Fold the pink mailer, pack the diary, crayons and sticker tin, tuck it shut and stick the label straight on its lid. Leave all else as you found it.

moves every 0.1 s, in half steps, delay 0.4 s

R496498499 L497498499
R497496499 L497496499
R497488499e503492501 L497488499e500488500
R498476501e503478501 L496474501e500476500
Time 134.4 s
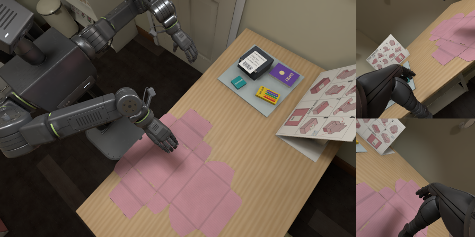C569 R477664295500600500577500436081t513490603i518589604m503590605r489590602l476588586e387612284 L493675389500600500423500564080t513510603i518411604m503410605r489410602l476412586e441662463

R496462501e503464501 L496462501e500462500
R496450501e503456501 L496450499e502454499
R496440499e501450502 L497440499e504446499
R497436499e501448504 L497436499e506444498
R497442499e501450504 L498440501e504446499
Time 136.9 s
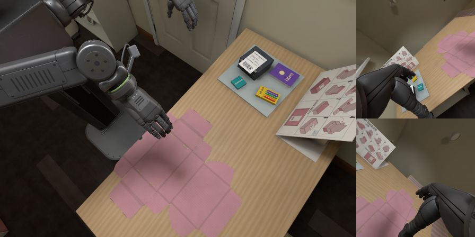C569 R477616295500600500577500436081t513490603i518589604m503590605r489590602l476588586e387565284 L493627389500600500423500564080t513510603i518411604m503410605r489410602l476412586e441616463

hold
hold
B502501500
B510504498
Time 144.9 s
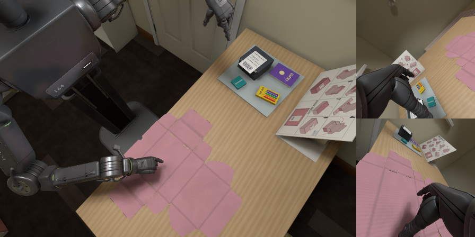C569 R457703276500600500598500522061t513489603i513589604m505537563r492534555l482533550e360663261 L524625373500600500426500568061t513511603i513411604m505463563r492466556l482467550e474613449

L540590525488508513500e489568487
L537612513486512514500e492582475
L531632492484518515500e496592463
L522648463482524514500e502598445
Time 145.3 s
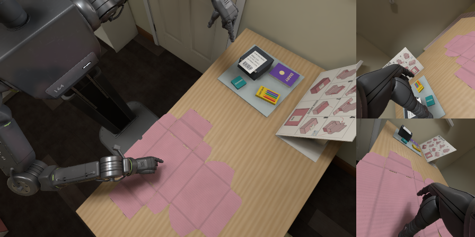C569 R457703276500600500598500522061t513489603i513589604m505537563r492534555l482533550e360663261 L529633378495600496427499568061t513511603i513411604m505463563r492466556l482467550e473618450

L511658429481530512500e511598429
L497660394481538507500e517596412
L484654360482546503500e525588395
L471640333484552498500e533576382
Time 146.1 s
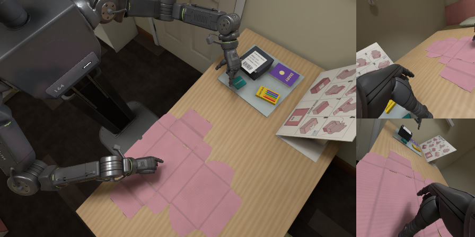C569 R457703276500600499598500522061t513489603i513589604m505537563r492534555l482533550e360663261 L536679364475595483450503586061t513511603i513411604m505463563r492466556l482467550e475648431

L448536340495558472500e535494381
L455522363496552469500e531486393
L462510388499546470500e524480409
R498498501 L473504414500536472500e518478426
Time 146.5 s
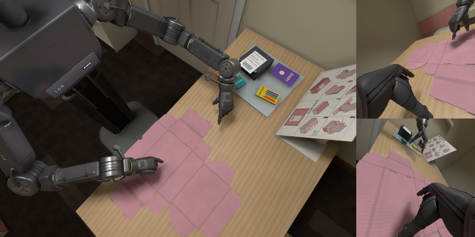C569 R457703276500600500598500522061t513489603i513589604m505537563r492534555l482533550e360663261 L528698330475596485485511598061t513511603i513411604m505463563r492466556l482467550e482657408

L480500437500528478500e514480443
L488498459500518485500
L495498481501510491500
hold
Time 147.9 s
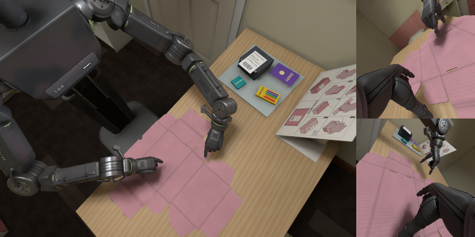C569 R457703276500600500598500522056t513492604i513585605m505537563r492534555l482533550e360663261 L518705295497600492535508593056t513508604i513415605m505463563r492466556l482467550e489652380

R498518501t500500498i500500498m500499500r500499500l501500500 L498518501t500500499i500500499m499500500r501500500l501500500
R498516501t500502500i500497499m500500499r500499500 L498516501t500498499i500504498m500500499r500500499
R498516501502500499500t501511497i502489495m500500498r500500498l500500498 L498516501t501489496i502512494m500500498r500500498l500500499
R498516501t500500498i500500499m500501500r500501500l499500500 L498514501t500501498i500499499m501500500r499500500l500501500
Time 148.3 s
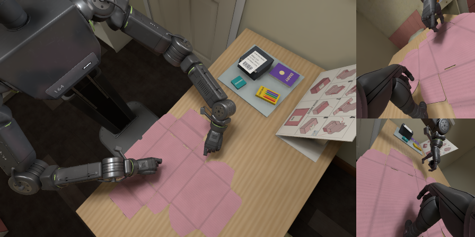C569 R456707276500600500598500522033t513508594i513569593m505537563r492534555l482533550e360664262 L518709295497600492535508593033t513493594i513431592m505463563r492466556l482467550e488653379

R498514501t500498498m500500501l500500501 L498512501498500501500t500501498m500500501r500500501
R499512503r500500501l500500501 L498512501l500500501
R499512503 L498510501
R498512501 L498510501
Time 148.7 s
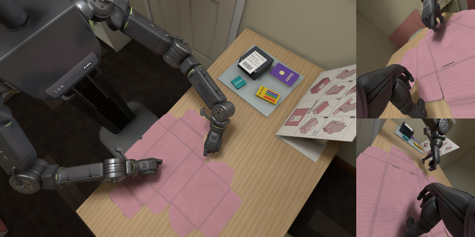C569 R456711276500600500598500522025t513513592i513564591m505537561r492533555l482533550e360664263 L518712295497600492535508593025t513488592i514436590m505463561r492466555l483467550e487654378

R498510501 L498510501
R498508501 L498508501
R498506501
hold
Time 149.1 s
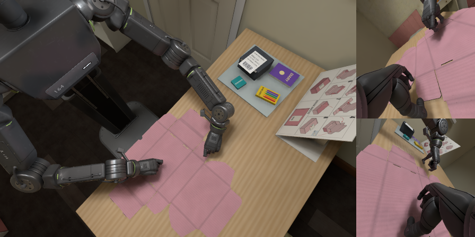C569 R457713276500600501598500522028t513511591i513567591m505537562r492534555l482533550e360665263 L518715295496600491535509593028t513489590i513432591m505463562r492466556l482467550e486655377

hold
hold
hold
hold
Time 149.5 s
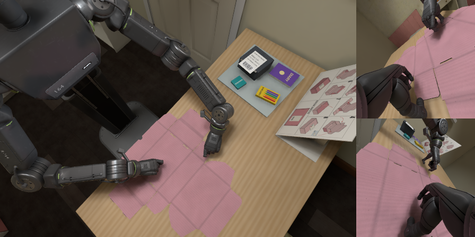C569 R457715276500600501598500522029t513511591i513567591m505537562r492534555l482533550e360665264 L518717295496600491535509593028t513489590i513432591m505463562r492466556l482467550e486655376

L497498503
hold
hold
L496498501
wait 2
R499502503 L499500503
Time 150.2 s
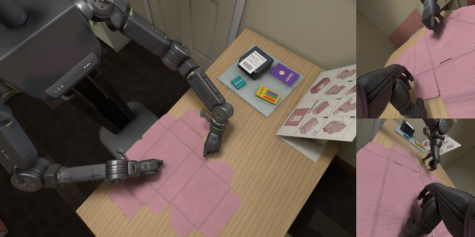C569 R456715276500600501598500522029t513511591i513567591m505537562r492534555l482533550e360665264 L518716295497600491535509593028t513489590i513432591m505463562r492466556l482467550e486655376

R497520503 L499510503
R498538505 L500522504
R498544505 L500526504
R498536505 L499522503
R498522505 L499512503
hold
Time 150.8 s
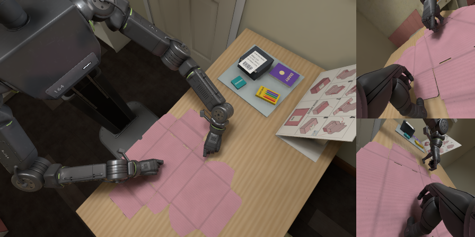C569 R456716276500600501598500522029t513511591i513567591m505537562r492534555l482533550e360666264 L518717296496600491535509593028t513489590i513432591m505463562r492466556l482467550e486655376

Rt501500500i500500501
hold
R498518501
hold
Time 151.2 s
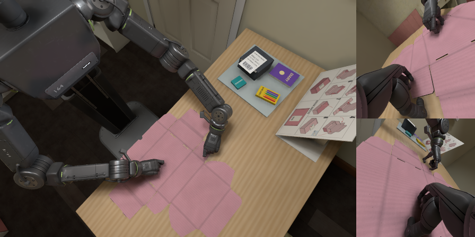C569 R456721277500600500598500522028t513511590i513567591m505537562r492534555l482533550e361667266 L518721296496600491535510593028t513489590i513432591m505463562r492466556l482467550e485656374

Rt502500501
L502500499
L504502499
Ri499501502
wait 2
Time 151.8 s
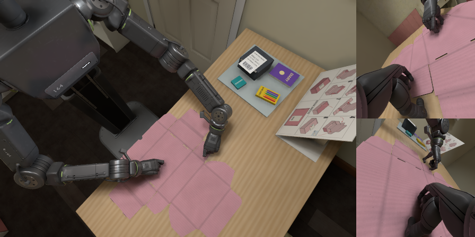C569 R456721277500600500598500522028t512511590i513567591m505537562r492534555l482533550e361667266 L518721296497600491535509593028t513489590i513432591m505463562r492466556l482467550e485656373

L495500493
Rt502500500 L490500487
L487500484
L488500485
L491500488
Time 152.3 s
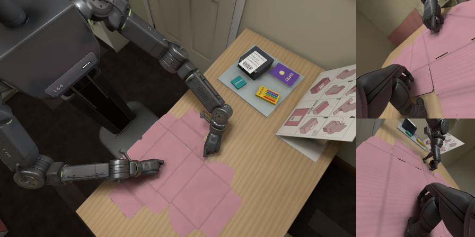C569 R456721277500600500598500522028t512511591i513567591m505537562r492534555l482533550e361667266 L518721296497600491535509593028t513489590i513432591m505463562r492466556l482467550e485656373

Rt503500500 L493500492498502501500t500499500
Ri499502502 L493494494485502506500
L497486497472500511500t501497499
L497476499461500515500
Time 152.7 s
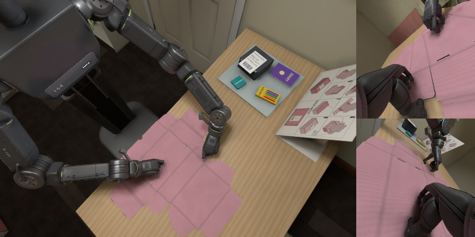C569 R456721277500600500598500522028t512511591i513567591m505537562r492534555l482533550e361667266 L517721294497600491535509593029t513490591i513432591m505463562r492466556l482467550e484656372

Ri499503502 L497470499457498517500t503496498
L495462498457500517500t503495498
Rt503501500 L491458493459500516500
L484452487463500515500t504495498
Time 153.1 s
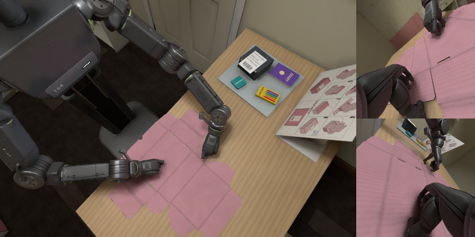C569 R456721277500600500598500522028t512511591i513567591m505537562r492534555l482533550e361667266 L516720294494599484535517592031t511492592i513432591m505463562r492466556l482467550e484657373

Ri499504502 L476450477468498512500
Rt503501500 L467454466481492507500t504497499e484518524
L461462455493486503500t504499499
L460476453504482500500t503501500
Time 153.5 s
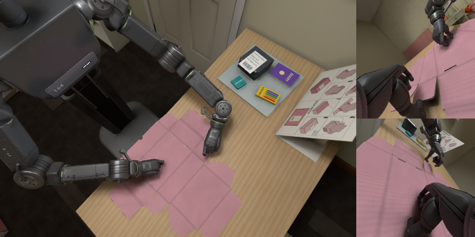C569 R457721277500600500598500522028t513511591i513567591m505537562r492534555l482533550e361667266 L516713293485591460532542585029t511490591i513432591m505463562r492466556l482467550e482659376

Rt503500500 L463488456510482498500
L468498461514482497500t502504501
L468502463514482497500t501505501
L463514456516476498500t501506501
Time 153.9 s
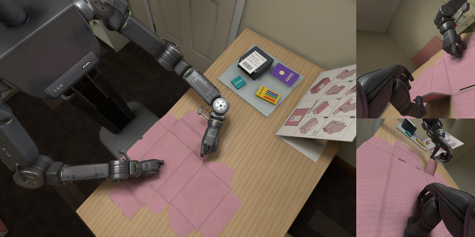C569 R456721277500600500598500522028t513511591i513568591m505537562r492534555l482533550e361667266 L512705289482584449528554579025t513485589i513432591m505463562r492466556l482467550e480662380

L461524449519472499500t500504501
Rt503499500 L462538446523468498500t499503500
L466548453523468498500
Ri499503503 L476554466516470498500t498501500
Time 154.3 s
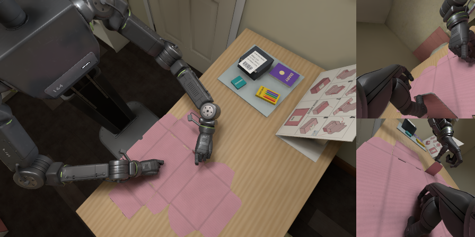C569 R456721276500600500598499522028t513512590i513568591m505537562r492534555l482533550e361667266 L506702282489588453520548585024t515484589i513432591m505463562r492466556l482467550e478663382

Rt504499500 L485552478508474499500
L491542488502482499500
L496526495t499500500
L505492507500506500500t500499500
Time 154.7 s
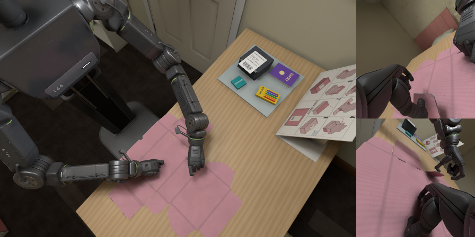C569 R456721276500600500598499522028t513511590i513568591m505537562r492534555l482533550e361667266 L499708272498594466503534594030t514490591i513432591m505463562r492466556l482467550e476664377

L514458518500520500500
L526440533500530500500
L529434540500534500500
L522430534502530499500
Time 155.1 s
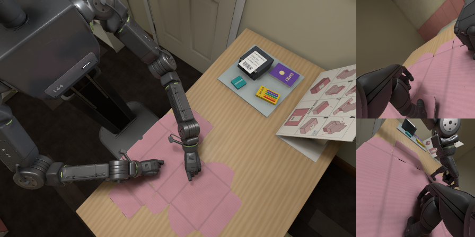C569 R456721276501600500598499522028t513511590i513567591m505537562r492534555l482533550e361667266 L497716269502595469492531595030t513491591i513432591m505463562r492466556l482467550e471667373

Ri499504502 L510426524504524499500
L495440530506518500500
L485462549508516499500
L476486576508516499500
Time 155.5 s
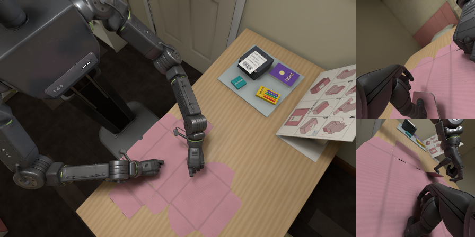C569 R456721276501600500598499522028t513511590i513567591m505537562r492534555l482533550e361667266 L501707274498595469506531595029t513490591i513432591m505463562r492466556l482467550e478663377

Ri499504502 L468502599510518498500
L463512613510520498500
L461518619510520498500
Ri499505502 L461518619510520498500
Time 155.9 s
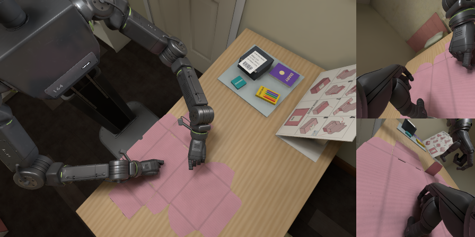C569 R456721276501600501598499522028t513511590i513567591m505537562r492534555l482533550e361667266 L501697280496596472518528594029t513490591i513432591m505463562r492466556l482467550e484658383

Rt503499500 L460518617510520498500
L459522615510520498500
L458530611511520500500
L453550598513520499500
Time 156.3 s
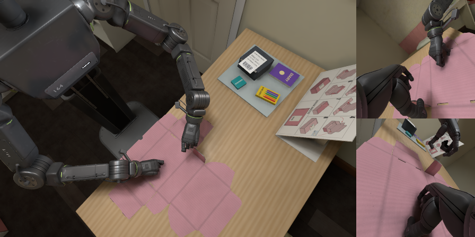C569 R456721276501600500598499522028t513511590i513567591m505537562r492534555l482533550e361667266 L495697296496597477527523594029t513490591i513432591m505463562r492466556l482467550e484657400

Rt503498500 L451568582512520497500
L451576562510518498500
L457570545508514499500
L474548527506510500500
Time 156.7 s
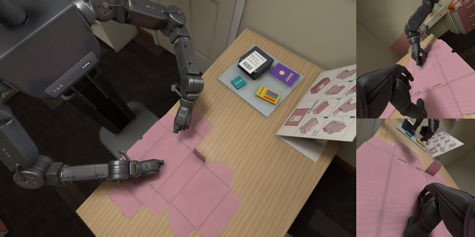C569 R456721276501600500598499522028t513511590i513568591m505537562r492534555l482533550e361667266 L487702319495599484539516591029t513490591i513432591m505463562r492466556l482467550e483651417

L488524513
Ri499505503
hold
hold
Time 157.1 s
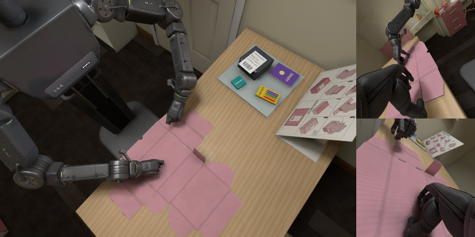C569 R456721277501600500598499522028t513511590i513567591m505537562r492534555l482533550e361667266 L479714332495599490549511587029t513490591i513432591m505463562r492466556l482467550e479650423

Rt504498500 L503512497
L503522497500502500500
L505528496
Ri499506502 L503524497
L497516493
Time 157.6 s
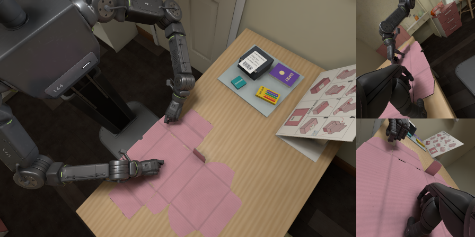C569 R456721277501600500598499522028t513511590i513567591m505537562r492534555l482533550e361667266 L477717334495600492551509586029t513490591i513432591m505463562r492466556l482467550e479651423

L491506488
L488502485
Ri499507502 L488502485t500499500
L489502489
